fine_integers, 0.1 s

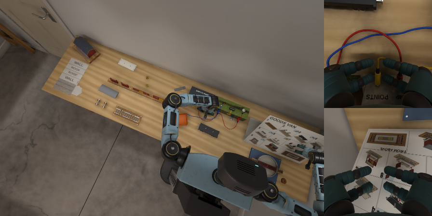R 411 -575 178, 34 -34 -88, 6 94 -34, 21, tips 19 -19 109, 19 19 109, -19 19 109, -19 -18 109. L 464 86 16, -2 0 -100, 1 100 0, 16, tips 19 16 109, 19 -16 109, -19 -16 109, -19 17 109. Base. Camera 46 277 1294, 23 9 -97, 39 -92 1
41109,-57451,17810,-80,27487,-4968,2145,1857,-1901,10926,1857,1864,10914,-1857,1858,10923,-1857,-1844,10905,46393,8580,1585,-187,-31223,-11,1553,1857,1610,10927,1857,-1563,10889,-1857,-1635,10928,-1857,1658,10944,0,0,0

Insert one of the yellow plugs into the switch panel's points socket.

41119,-57444,17808,-86,27489,-4991,2143,1857,-1905,10920,1857,1872,10904,-1857,1889,10910,-1857,-1887,10895,46239,8601,1339,-53,-31295,-78,661,1857,1110,10927,1857,-1063,10889,-1857,-1135,10928,-1857,1159,10944,-8,8,0
